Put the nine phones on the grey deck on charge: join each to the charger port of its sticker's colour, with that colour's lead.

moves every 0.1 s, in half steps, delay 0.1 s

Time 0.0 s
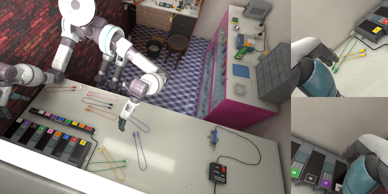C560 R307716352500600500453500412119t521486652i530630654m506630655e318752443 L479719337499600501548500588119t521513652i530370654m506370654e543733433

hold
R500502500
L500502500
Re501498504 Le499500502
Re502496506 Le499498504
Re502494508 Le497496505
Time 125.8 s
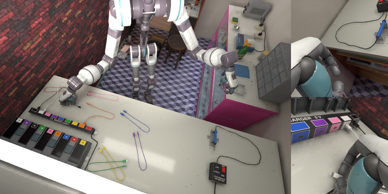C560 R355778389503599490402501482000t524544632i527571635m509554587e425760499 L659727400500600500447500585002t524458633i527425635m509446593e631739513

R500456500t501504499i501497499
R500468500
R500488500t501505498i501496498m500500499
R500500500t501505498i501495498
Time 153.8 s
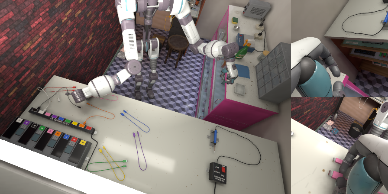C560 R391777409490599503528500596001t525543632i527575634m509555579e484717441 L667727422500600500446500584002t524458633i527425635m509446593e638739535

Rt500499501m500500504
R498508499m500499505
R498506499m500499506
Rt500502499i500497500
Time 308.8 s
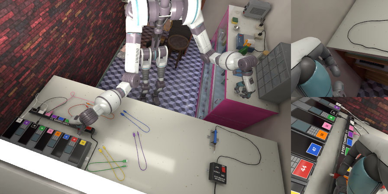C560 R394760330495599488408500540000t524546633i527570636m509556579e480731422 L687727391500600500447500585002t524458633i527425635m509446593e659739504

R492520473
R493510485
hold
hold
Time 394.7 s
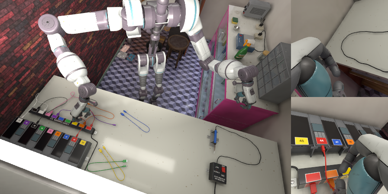C560 R403749348506600492422500438006t524539633i526577636m508554593e361647457 L679727369500600500447500585002t524458633i527425635m509446593e652739482

R627526497501436498500
R611542495499446498500
R593556497499456496500
R573560499499468496500
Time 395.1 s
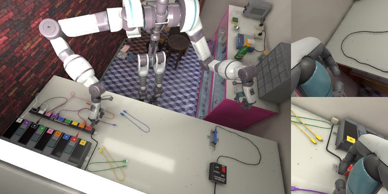C560 R428756347509600496456500410006t524539633i526577636m508554593e363650451 L679727369500600500447500585002t524458633i527425635m509446593e652739482

R556554498499478498500e516518455
R539544498499486498500
R530532497499492498500
R516518499500496500500
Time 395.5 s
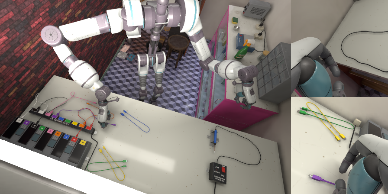C560 R440767347510599497470501405006t524539633i526577636m508554593e366654442 L679727369500600500447500585002t524458633i527425635m509446593e652739482

hold
hold
hold
hold
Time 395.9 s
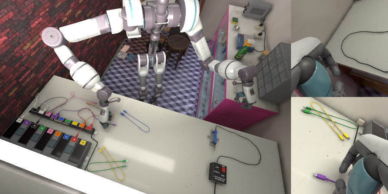C560 R441768347510599497471500404006t524539633i526577636m508554593e367655440 L679727369500600500447500585002t524458633i527425635m509446593e652739482

hold
R511510495
R522520491
R528528489
R528532489
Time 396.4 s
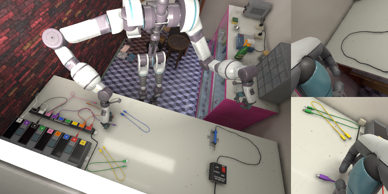C560 R444771346510599497471501404006t524539633i526577636m508554593e369658436 L679727369500600500447500585002t524458633i527425635m509446593e652739482

R520532492
R513528494
R506522498
R502516499
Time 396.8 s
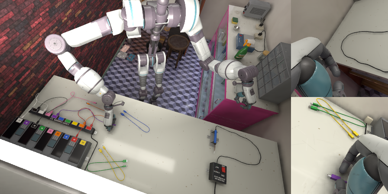C560 R448777344510599498471501404006t524539633i526577636m508554593e372660431 L679727369500600500447500585002t524458633i527425635m509446593e652739482

R501510502
R501510502
hold
Rt500499501i500501501
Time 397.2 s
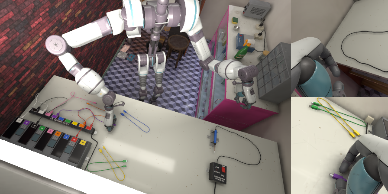C560 R448778344510599497471500404005t524540632i526577634m508554593e372661431 L679727369500600500447500585002t524458633i527425635m509446593e652739482

L499498498
R501510504t500500501i500500501
Rt500503499i500497499m500500498
Rt501506498i501493498m501499496
Rt501510496i502490496
R501504502i501492497m500500496
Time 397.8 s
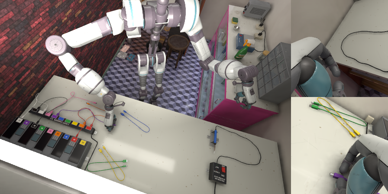C560 R448778345510599497471500404000t525544631i527573632m509554590e372661431 L679727369500600500447500585002t524458633i527425635m509446593e652739482

R500500500t501507498i501494498m500500496
R500496500i501493498m500500496
R500488500t501507498m500500496
R500468500t501508497i502492497m500500496
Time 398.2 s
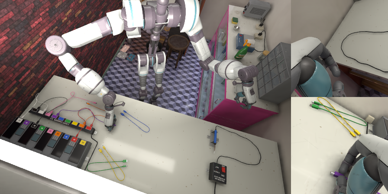C560 R448778345510599497471500404000t525546631i527571633m509554585e372661431 L679727369500600500447500585002t524458633i527425635m509446593e652739482

R500454500t501509497i502491497m500500496
R501468502
R501490502t501509496i501490495m500501498
hold
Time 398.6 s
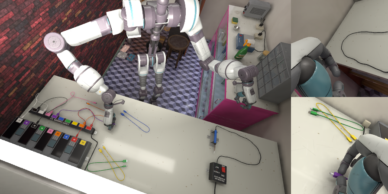C560 R448771345510599497471500404000t525546632i528571634m509554581e370659434 L679727369500600500447500585002t524458633i527425635m509446593e652739482

Rt501510496i501490495m500502498
R498498501
R486484509500502500500
R468468518500506500500
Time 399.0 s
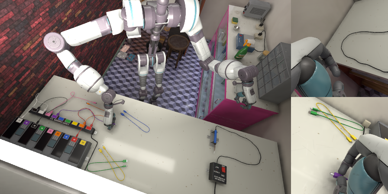C560 R448771345510599497471500404000t524546632i527571635m509556579e370659434 L679727369500600500447500585002t524458633i527425635m509446593e652739482

R445454532500512500500
R425448542500518500500
R411450550500524500500
R404458555502528499500
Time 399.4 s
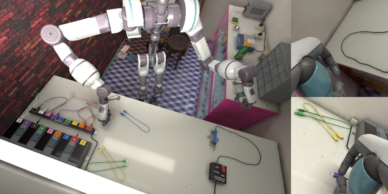C560 R437762351510599496463500407000t524546632i527571635m509556578e365653446 L679727369500600500447500585002t524458633i527425635m509446593e652739482

R402462555502532499500
R402462555500536500500e484470591
R400464556501540502500
R400464556501542502500
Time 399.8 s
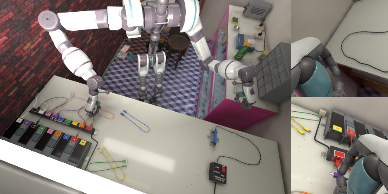C560 R416753362509599494442501419000t524546632i527571635m509556578e360644466 L679727369500600500447500585002t524458633i527425635m509446593e652739482

R398468556502542501500
R398468548502544499500
R393476539502546501500
R387488528501548502500e502496535
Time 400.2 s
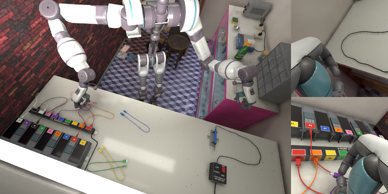C560 R394745374507599492419501441000t524546632i527571635m509556578e358638484 L679727369500600500447500585002t524458633i527425635m509446593e652739482

R383502513501548502500e501506516
R380514499501548502500e500510492
R379522489502548501500e498512473
R382526484501546502500
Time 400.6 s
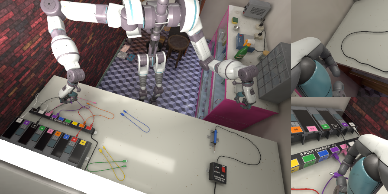C560 R369745377504599490404501473000t524546632i527571635m509556578e359638489 L679727369500600500447500585002t524458633i527425635m509446593e652739482

R385526481501544502500
R384526483501542502500
R384528483501540502500
R384528483501538504500
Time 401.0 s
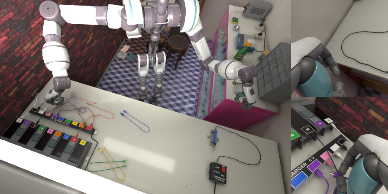C560 R343750374501599490400502506000t524546632i527571635m509556578e358641480 L679727369500600500447500585002t524458633i527425635m509446593e652739482

R383528479501536504500
R386528476501532502500
R396530467501526502500
R409528455501520502500
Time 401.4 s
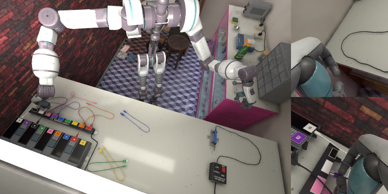C560 R318756370498600490405502532000t524546632i527571635m509556578e360644467 L679727369500600500447500585002t524458633i527425635m509446593e652739482

R431526446499514502500
R454522445499508504500
R473516452
R484512463
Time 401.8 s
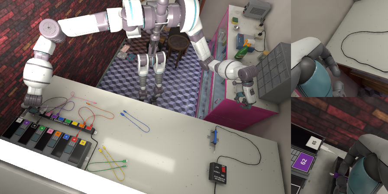C560 R303761360497600491410502543000t524546632i527571635m509556578e363651450 L679727369500600500447500585002t524458633i527425635m509446593e652739482

R494506479
hold
hold
hold
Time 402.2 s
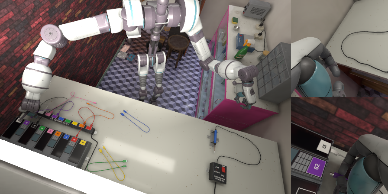C560 R300763356496599491410501543000t524546632i527571635m509556578e366653444 L679727369500600500447500585002t524458633i527425635m509446593e652739482

R500498492498500501500
R497496484496498501500
R498498486496498501500
R498500492t502510496i502489494
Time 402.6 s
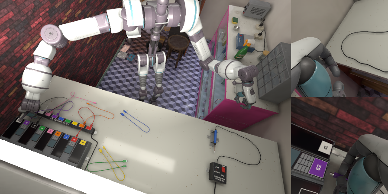C560 R300762354496599489409501542000t524546632i527571635m509556578e366654443 L679727369500600500447500585002t524458633i527425635m509446593e652739482

hold
hold
hold
hold
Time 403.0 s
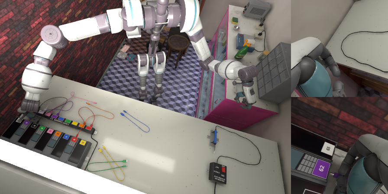C560 R300762353495599488409501542000t524546633i527571635m509556578e366654443 L679727369500600500447500585002t524458633i527425635m509446593e652739482

R498500499
R497500497
R498500494
R498500494
hold
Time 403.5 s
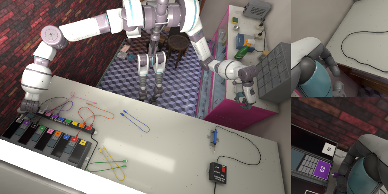C560 R299762352495599488409501542000t524546633i527570635m509556578e366654442 L679727369500600500447500585002t524458633i527425635m509446593e652739482

hold
hold
R500500494t504516492i504484490m500500501
R499502490t504520488i504480486
R500502487i505479486
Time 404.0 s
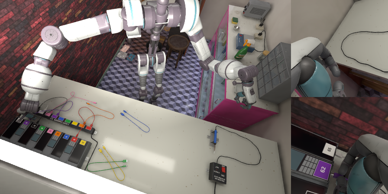C560 R299762352495599488409501542000t524546633i527571635m509556578e367654441 L679727369500600500447500585002t524458633i527425635m509446593e652739482

R500500487t505522488i505478486e506498486
R498500486t505521488m500500499
R498498486i505478485
R500502487
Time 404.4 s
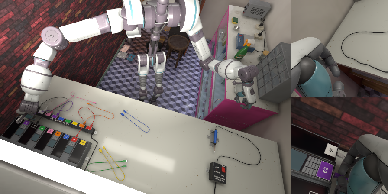C560 R299762350495599488409501542000t523547633i527571636m509556579e368654439 L679726369500600500447500585002t524458633i527425635m509446593e652739482

hold
hold
hold
R500502487
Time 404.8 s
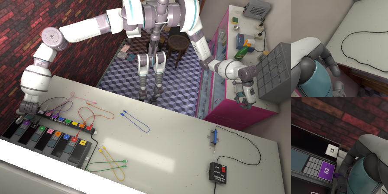C560 R299762350495599488409501542000t523547633i527571636m509556578e368655439 L679727369500600500447500585002t524458633i527425635m509446593e652739482

R502502485
hold
hold
R501500489
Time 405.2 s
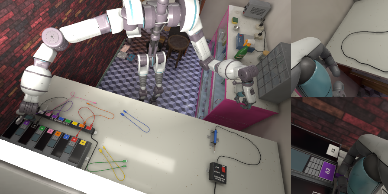C560 R299762349495599488410501543000t522547633i527571636m509556578e368655438 L679727369500600500447500585002t524458633i527425635m509446593e652739482

hold
hold
hold
hold
hold
hold
hold
hold
hold
hold
hold
hold
Rt507521488
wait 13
Rt507521489i505478484
hold
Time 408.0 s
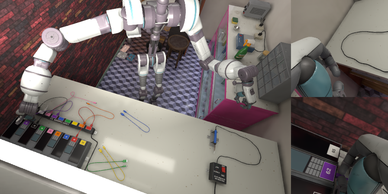C560 R299762349495599488409501542000t523547633i527571636m509556578e368655438 L679727369500600500447500585002t524458633i527425635m509446593e652739482

hold
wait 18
Rt508521488
hold
hold
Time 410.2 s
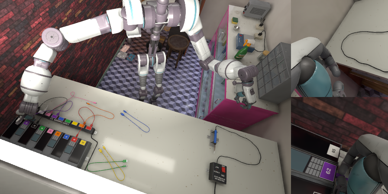C560 R299762349495599488409501542000t523547633i527571636m509556578e368655438 L679727369500600500447500585002t524458633i527425635m509446593e652739482

hold
hold
hold
hold
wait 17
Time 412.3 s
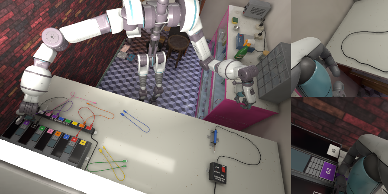C560 R299762349495599488409501542000t525547633i527571636m509556578e368655438 L679727369500600500447500585002t524458633i527425635m509446593e652739482

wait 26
Ri505477483
Rt505521489
hold
hold
hold
hold
hold
hold
hold
hold
hold
hold
hold
hold
hold
hold
hold
hold
hold
hold
hold
hold
hold
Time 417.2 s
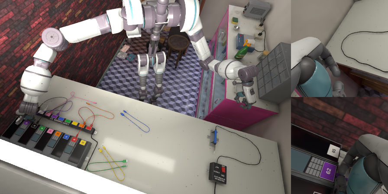C560 R299762349495599488409501542000t525547634i527571636m509556578e368655438 L679727369500600500447500585002t524458633i527425635m509446593e652739482

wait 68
Rt507521488
hold
hold
hold
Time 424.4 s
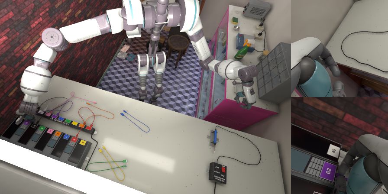C560 R299762349495599488409501542000t525547634i527571636m509556578e368655438 L679727369500600500447500585002t524458633i527425635m509446593e652739482

R502502499
R501502504t505516491i504482488
Rt501506498i501494497
Rt499500500i501500500
Rt499499500i500501500
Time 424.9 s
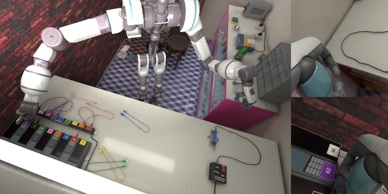C560 R299762349495599488409501542000t526546634i527570635m509556578e368655439 L679727369500600500447500585002t524458633i527425635m509446593e652739482

Ri500501500
Rt500499500i500501500
Rt500497500i500503500
Rt500493500i499506500m500499504
Rt500494499m500498509
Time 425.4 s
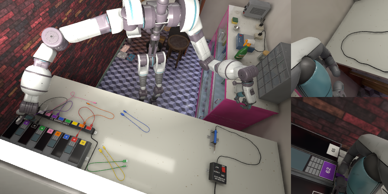C560 R299762349495599488409501542000t525544634i527573636m509556578e368655439 L679727369500600500447500585002t524458633i527425635m509446593e652739482

Rt499497499i499502499m500498509
R501496502m500500509
R502474501t500501500i500499500
R510452499m500500504
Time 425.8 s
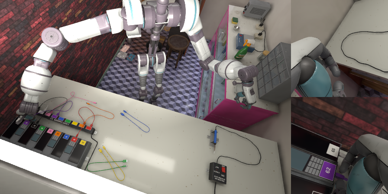C560 R299762350495599488409501542006t524539633i526577635m509554590e367654440 L679727369500600500447500585002t524458633i527425635m509446593e652739482

R540442488500492500500
R573446473500484500500t500498500i500502500
R602460458500476500500t500497500i500503500
R620476447499470498500
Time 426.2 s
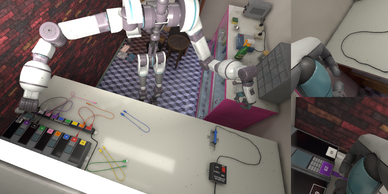C560 R310750346496599488406500535007t524539633i526578635m509554592e364650447 L679727369500600500447500585002t524458633i527425635m509446593e652739482

R627486442501466498500
R627488444502462499500
R627488444502458499500
R626490447501454498500
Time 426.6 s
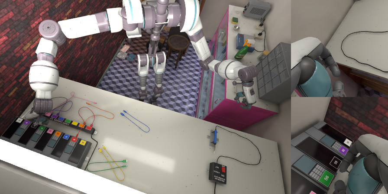C560 R334747335498599488401500513009t524537633i526580635m509554592e364649447 L679727369500600500447500585002t524458633i527425635m509446593e652739482

R625492445499452498500
R623492445499450498500
R625494445501448498500
R625496445501446498500e510498472
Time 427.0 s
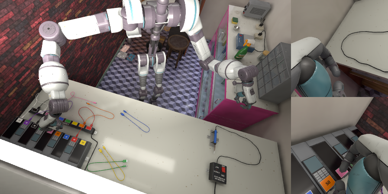C560 R361744324503599489402500478009t524537633i526580635m509554592e365650444 L679727369500600500447500585002t524458633i527425635m509446593e652739482

R625500445499446498500e513498467
R627500442499446498500e517502459
R627506444499446498500e519506454
R625510443499448498500e523508451
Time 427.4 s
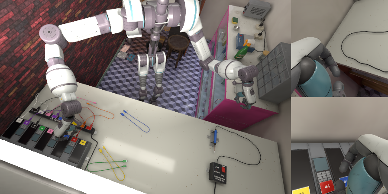C560 R388744312507599492419501442009t524537633i526580635m509554592e368650436 L679727369500600500447500585002t524458633i527425635m509446593e652739482

R623520445499448498500e529510443
R623526445499450498500
R620538447500452500500
R620542447500456500500
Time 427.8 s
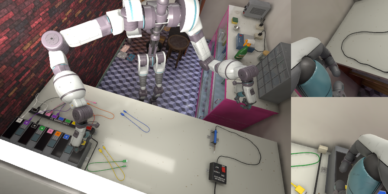C560 R416747301509599495447501415009t524537633i526580635m509554592e375652424 L679727369500600500447500585002t524458633i527425635m509446593e652739482

R620544447499458498500
R618544447499462498500e559518426
R608544450499468498500e562518429
R599540455498474499500e562522435
